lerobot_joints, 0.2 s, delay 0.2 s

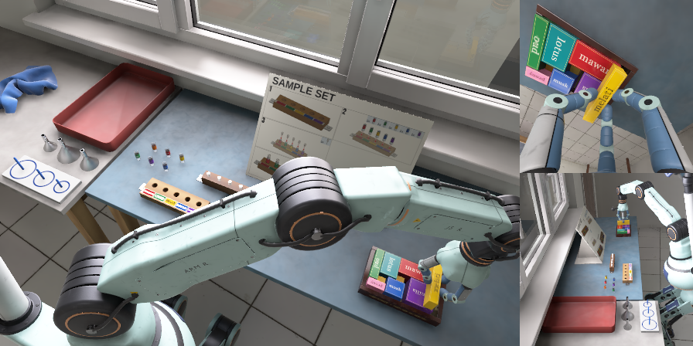R joints 61 50 54 10 71 27, 307 -568 81, -1 2 -100, 0 -100 -2, 22, tips 0 -23 147, 15 9 147, -14 9 146. Torso joints 153. Base. Camera -130 -317 830, 57 24 -78, 41 -91 2
{"j1.pos": 60.5, "j2.pos": 50.4, "j3.pos": 54.1, "j4.pos": 10.1, "j5.pos": 71.4, "j6.pos": 26.6, "grip.pos": 15, "thumb_x.pos": 0.0, "thumb_y.pos": -22.8, "thumb_z.pos": 146.6, "index_x.pos": 14.9, "index_y.pos": 9.1, "index_z.pos": 146.5, "middle_x.pos": -13.7, "middle_y.pos": 8.8, "middle_z.pos": 146.2, "t1.pos": 153.0, "forward.pos": 0.0, "left.pos": 0.0, "turn_left.pos": 0.0}

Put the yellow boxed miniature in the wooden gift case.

{"j1.pos": 61.0, "j2.pos": 59.2, "j3.pos": 37.1, "j4.pos": 7.8, "j5.pos": 80.8, "j6.pos": 27.9, "grip.pos": 5, "thumb_x.pos": 0.0, "thumb_y.pos": -19.0, "thumb_z.pos": 145.6, "index_x.pos": 13.7, "index_y.pos": 6.6, "index_z.pos": 145.8, "middle_x.pos": -12.7, "middle_y.pos": 5.0, "middle_z.pos": 145.3, "t1.pos": 153.0, "forward.pos": 0.0, "left.pos": 0.0, "turn_left.pos": 0.0}
